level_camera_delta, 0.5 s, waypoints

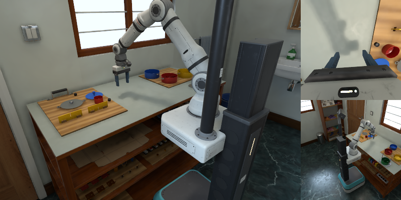R -190 438 1181, 0 100 0, -68 1 -73, 73. Base. Camera 541, 0 43 90, 100 1 0

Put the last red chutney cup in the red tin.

R355527395500518500500 B500500500
